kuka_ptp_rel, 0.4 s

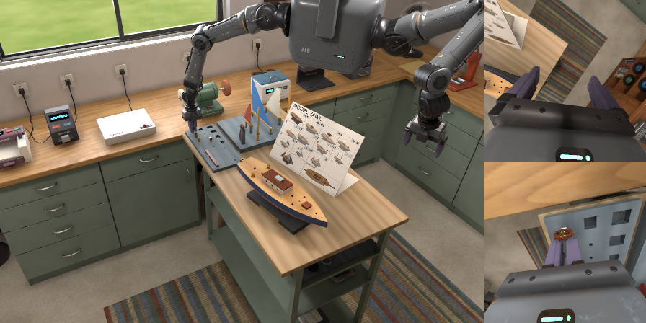R joints 11 70 -118 55 15 15 49, 10 -688 45, 0 0 -100, -81 58 0, 12. L joints -23 130 0 128 -62 26 124, 266 428 459, -34 5 -94, 21 98 -3, 94. Torso joints 774. Base. Camera 1525 402 1237, -71 -37 -61, -46 89 0

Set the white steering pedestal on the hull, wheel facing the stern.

R: PTP_REL {A1 0.77, A2 1.34, A3 -0.16, A4 1.84, A5 -0.45, A6 -0.37, A7 -0.80}
R: GRIP(0.0)
L: PTP_REL {A1 -0.05, A2 -0.01, A3 0.04, A4 0.01, A5 0.03, A6 -0.02, A7 0.04}
